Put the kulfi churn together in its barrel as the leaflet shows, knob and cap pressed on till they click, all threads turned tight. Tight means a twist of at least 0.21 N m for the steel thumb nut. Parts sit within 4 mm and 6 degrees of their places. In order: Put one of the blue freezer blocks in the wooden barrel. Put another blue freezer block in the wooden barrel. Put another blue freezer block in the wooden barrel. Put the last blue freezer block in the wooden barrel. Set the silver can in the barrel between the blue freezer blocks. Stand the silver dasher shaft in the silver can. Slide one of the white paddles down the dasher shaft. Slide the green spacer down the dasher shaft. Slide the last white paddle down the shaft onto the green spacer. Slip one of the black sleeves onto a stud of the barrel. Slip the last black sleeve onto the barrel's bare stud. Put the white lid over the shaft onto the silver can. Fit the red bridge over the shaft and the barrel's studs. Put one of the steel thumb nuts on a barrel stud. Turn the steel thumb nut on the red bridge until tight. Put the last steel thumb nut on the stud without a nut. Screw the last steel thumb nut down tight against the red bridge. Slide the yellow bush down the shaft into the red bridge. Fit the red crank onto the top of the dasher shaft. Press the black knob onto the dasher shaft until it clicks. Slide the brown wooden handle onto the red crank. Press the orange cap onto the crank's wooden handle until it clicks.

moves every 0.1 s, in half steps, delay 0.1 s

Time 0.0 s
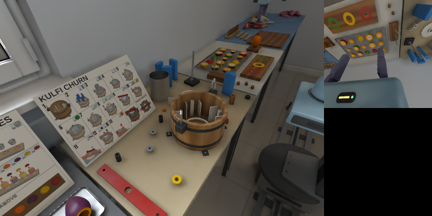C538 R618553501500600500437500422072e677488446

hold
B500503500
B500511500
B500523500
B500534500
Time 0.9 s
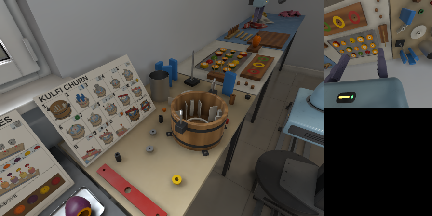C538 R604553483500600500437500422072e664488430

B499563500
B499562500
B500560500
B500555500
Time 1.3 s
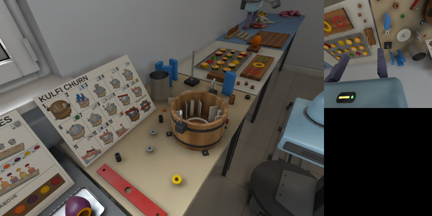C538 R586553461500600500437500422072e647488409

B499549500
B499541500
B500531500
B500520500
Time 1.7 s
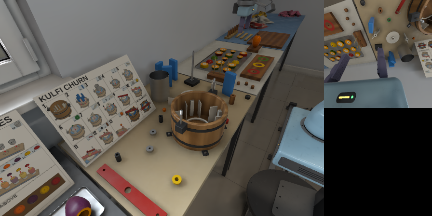C538 R574553445500600500437500422072e634488391

B500509500
hold
hold
hold
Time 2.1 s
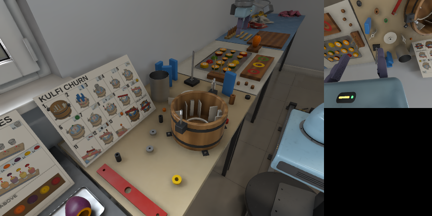C538 R572553442500600500437500422072e630488387

hold
hold
hold
R500524508500504500467
R503552519500510500500
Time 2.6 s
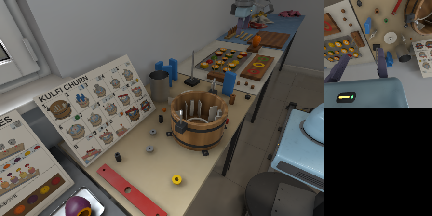C538 R572554443500600500437500422072e631488387

R503578527500516500500
R507594530500520500500
R508602532500522500500
R508602534500520500500
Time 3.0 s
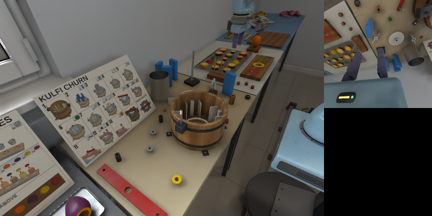C538 R573572448500600500427500431039e626489393

R506596532500520500500
R507586528500518500500
R507562520500512500500
R504540513502508500500
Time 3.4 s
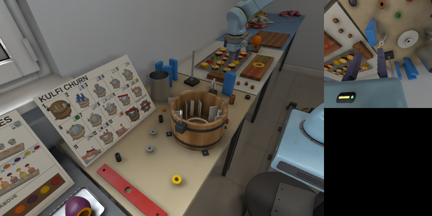C538 R574592455500600499419500442039e618494403

R503518505
R502506500
hold
hold
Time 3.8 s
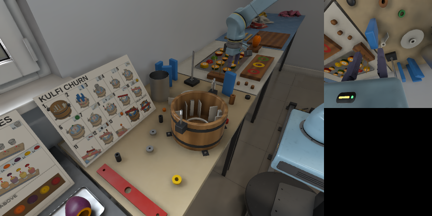C538 R575596456500600500417500444039e616496405

hold
R502524500
R502548498
R502558498
R502556498
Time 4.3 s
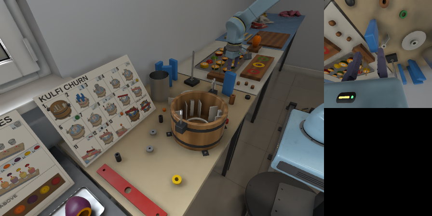C538 R575601456500600500417500444039e615497407

R502540502
R504526503
R504510501
R502504500
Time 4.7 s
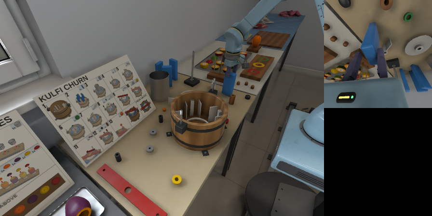C538 R576610456500600500417500444039e611500411

hold
R500500500498502500461
hold
R500500500500500500500
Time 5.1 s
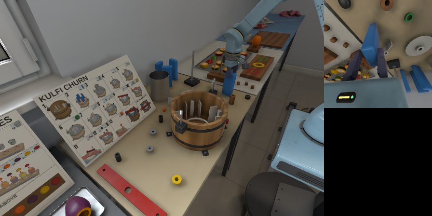C538 R576610456500600499417500445037e611500412

hold
hold
hold
hold
